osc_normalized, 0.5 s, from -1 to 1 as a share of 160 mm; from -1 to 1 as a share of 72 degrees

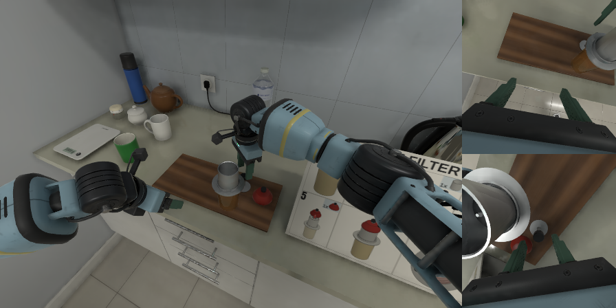R 578 -56 972, 0 0 -100, 94 35 0, 50. L 457 172 988, 51 -23 -83, -42 -91 0, 88. Base. Camera 111 -2 1441, 76 -2 -65, -2 -100 0

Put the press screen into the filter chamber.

[-0.005, 0.004, -0.153, 0.007, 0.000, 0.001, 0.32, 0.000, 0.000, 0.000, 0.000, 0.000, 0.000, -0.61, 0.000, 0.000, 0.000]
